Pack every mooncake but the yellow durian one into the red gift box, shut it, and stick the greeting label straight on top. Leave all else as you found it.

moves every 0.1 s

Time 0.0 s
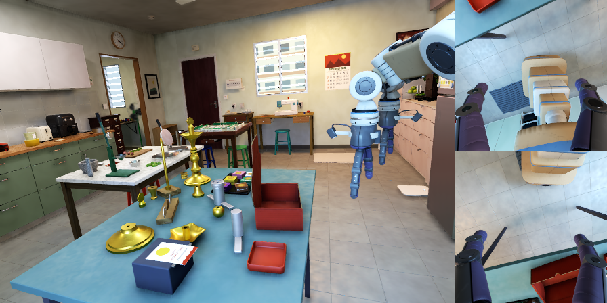C513 R626563457500600500437500423126t500426646i500574647e683489460 L579563403500600500563500577126t500575646i500426647e588489346

R501499499t500501500i500499500 L501499499
R506503504500498499500t500512500i500488500
R514509512501494498500
R523517522502489496500t500511499i500489499
R532525531502485494500t500507499i500490499
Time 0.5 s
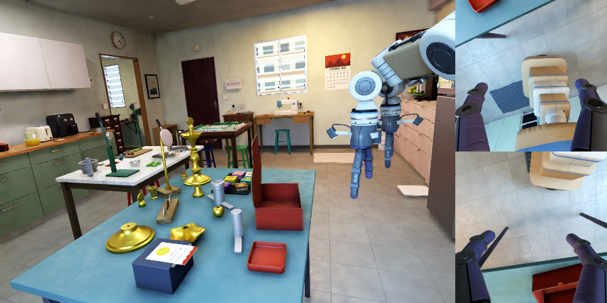C513 R633569464504600502446504416105t500439646i500560647e686490464 L579563403500600500563500577126t500575646i500426647e588489347

R537529536502482493500t500506500i500489500
R539530537503481493500t500505500i500488500
R539530536503481493500t500506500i500488500
R539530536504480492500t500507500i500495500
R538529536504479492500t500508500i500495500
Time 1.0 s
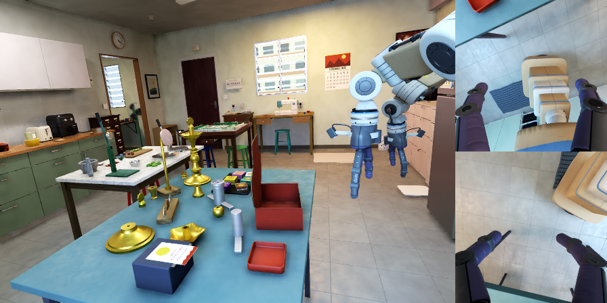C513 R655586484516598510482513403081t500449646i500546647e694495475 L579563403500600500563500577126t500575646i500426647e588489346

R538530537504478492500t500508500
R537529536504478492500t500499500i500494500e510518520
R538530536505477492500t500508500i500480498e512524524
R538530537505475491500t500502500i500499500
R537529537505475491500t500503500i500505500e515526520
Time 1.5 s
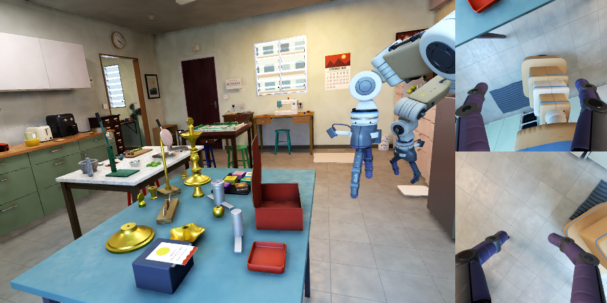C513 R676603505524594524527518405062t500457646i500535646e702505486 L579563403500600500563500577126t500575646i500426647e588489346

R538529537505474491500e522533523
R539530537506472491500i500505500e529539523
R538529536506471491500e534540519
R539529536506471490500e541543515
R539529537506470490500e550544508
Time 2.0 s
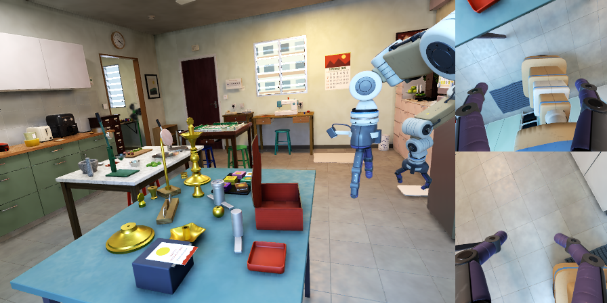C513 R698620525522587543574514434070t500456646i500543646e721525496 L579563403500600500563500577126t500575646i500426647e588489346

R538530537506469490500e559547499
R537529536506470490500e565551489
R536526534506472491500e565546478
R535523531506475492500
R528516524506480494500
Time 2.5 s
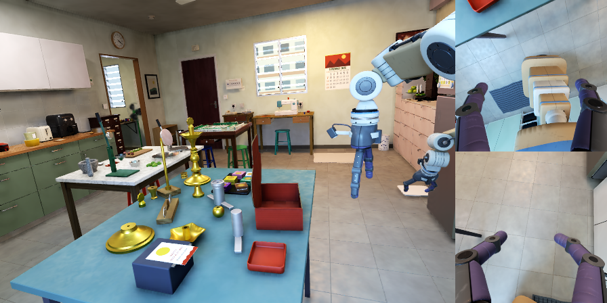C513 R715635541511582557597503476070t500456646i500543646e752549488 L579563403500600500563500577126t500575646i500426647e588490346

R518509517504486496500
R509502509503493498500
R502498503
hold
hold
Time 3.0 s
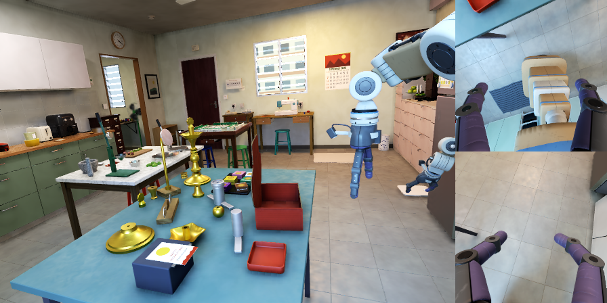C513 R720638546508579561599499488070t500456646i500543646e759552483 L579563403500600500563500577126t500575646i500426647e588490346

hold
hold
R499496499 L501498497
R499495498
R500496498
hold
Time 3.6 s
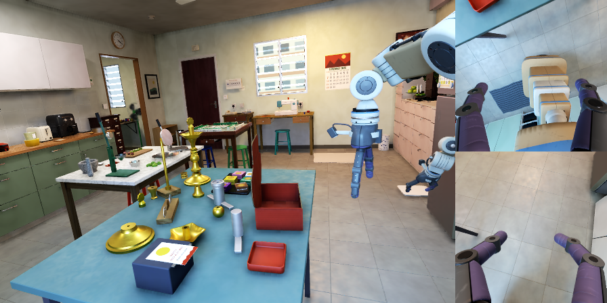C513 R720637546507579561599500488070t500456646i500543646e760552483 L579563403500600500563500577126t500575646i500426647e588489346

hold
R500497499e497495504 L500498498
R500493499e496488504 L500494498e501496502
R500488499e496483503 L501488498e501490502
R500482499e497480503 L501483498e501485502
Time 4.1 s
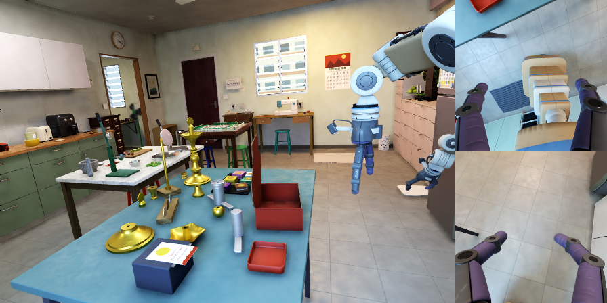C513 R720634546507579561599500489070t500456646i500543646e759548483 L579559403500600500563500577126t500575646i500426647e588487346

R500477499e497476502 L500478498e502481503
R500474498e498475502 L500475498e503479503
R500470499e499474501 L500471498e506477503
R500473499e499475501 L500474498e505478503
R501477498e498478501 L501477499e503480503
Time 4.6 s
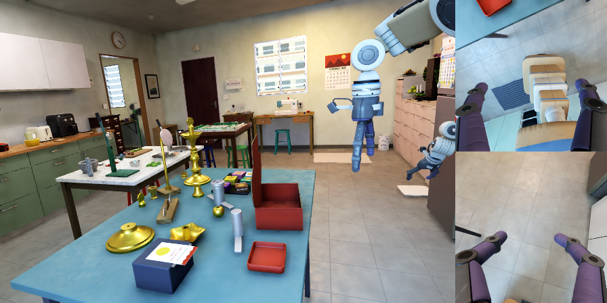C513 R720620546507579561599500489070t500456646i500543646e759535484 L579546403500600500563500578126t500575646i500426647e590475346

R499476499e498477501 L501477499e502480503
R500476499e498477501 L501478498e502480503
R500477498e499479501 L500479498e502481503
R500478499e499479501 L500479498e501481503
R500478499e498479501 L500479498e501480502
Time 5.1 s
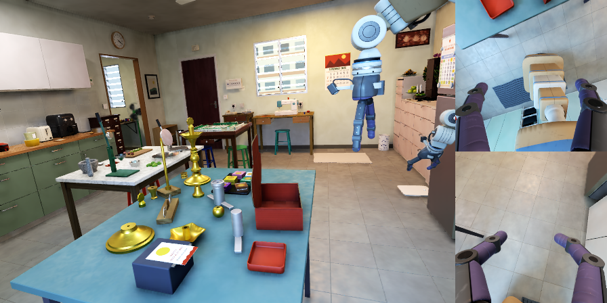C513 R720609546507579561599500489070t500456646i500543646e759523484 L579534403500600500563500577126t500575646i500426647e590464346

R501478499e498478501 L500478499e502480502
R501478498e499479501 L501478498e502481503
R500478498e499480501 L501478498e501481503
R500476499e499479501 L500478498e502480503
R500477499e499479501 L500479498e502480503
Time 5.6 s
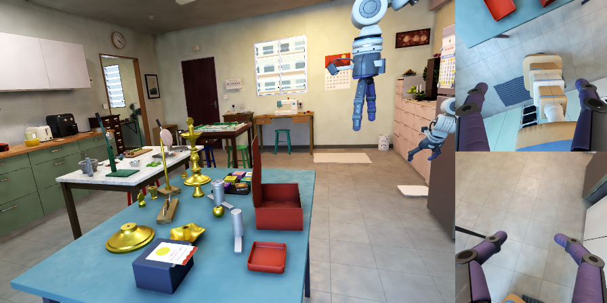C513 R720597546507579561599500489070t500456646i500543646e758511484 L579523403500600500563500578126t500575646i500426647e591452347

R501479498e499480501 L500479498e501480503
R500478499e498480501 L501479498e501481503
R500478499e498480501 L501479498e501481503
R500481498e498481501 L500482498e499482503
R500485499e497483502 L500487498e497485502
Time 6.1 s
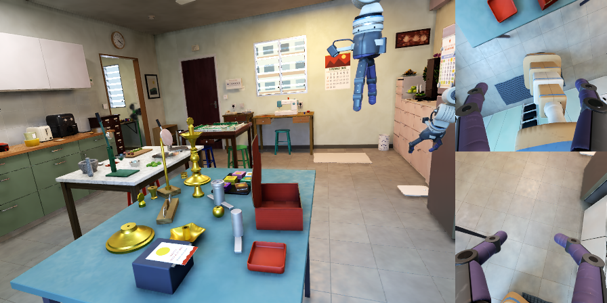C513 R720587546507579561599500488070t500456646i500543646e758500484 L579513403500600500563500577126t500575646i500426647e590442347

R500490499e497489502 L500491498e498490502
Le500498503
hold
hold
hold
hold
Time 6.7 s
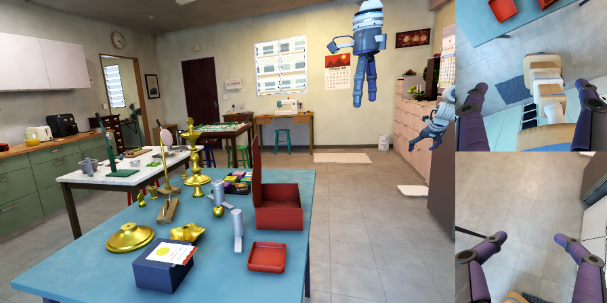C513 R720586546507579561599500488070t500456646i500543646e758497484 L579511403500600500563500577126t500575646i500426647e590439347

B500499501
B501496506
B503490514
B504483523
B506477531
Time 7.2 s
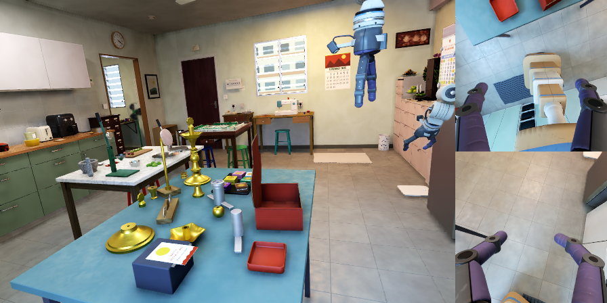C513 R716585549506579561600500491070t500456646i500543646e755497491 L579511402500600500561500579126t500575646i500426647e593439348

B507471539
L501499499 B509466546
B511462554
B512458560
B513453565
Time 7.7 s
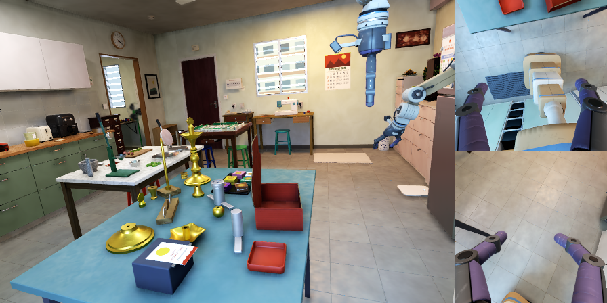C513 R691586571495579561600500509070t500456646i500543646e738497523 L582511403500600500546500589126t500575646i500426647e605439351

B515450569
B516446575
B516445577
B518442581
B518442580
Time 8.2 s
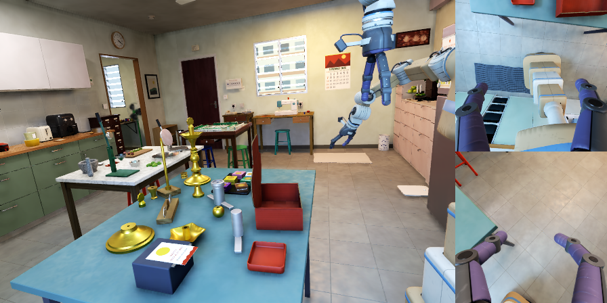C513 R638586598476579557592500539070t500456646i500543646e701497563 L586511405500600500517500599126t500575646i500426647e622439361

B518441581
B518441582
B517443580
B517444578
B517445577
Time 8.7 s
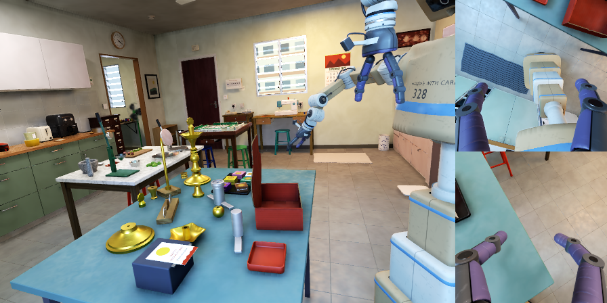C513 R580586607460579547576500565070t500456646i500543646e650497593 L588511407500600500486500599126t500575646i500426647e637439376

B515449571
B514452566
B513455562
B512459557
B510465549
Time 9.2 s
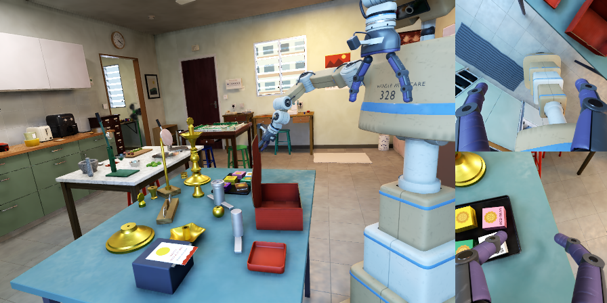C513 R533586602450579536558500581070t500456646i500543646e604497605 L590511410500600500462500593126t500575646i500426647e644439391

B508470542
B506475535
B505480527
B503487518
B502493509
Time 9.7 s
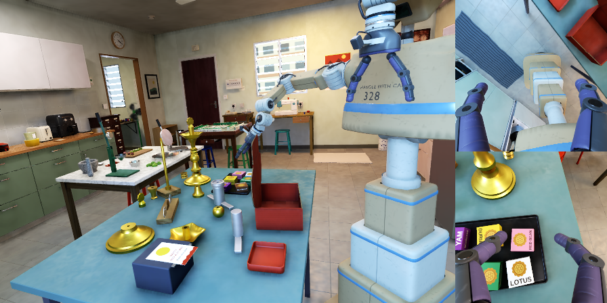C513 R511586595446579530548500588070t500456646i500543646e582497607 L591511411500600500452500588126t500575646i500426647e647439399

hold
hold
hold
hold
hold
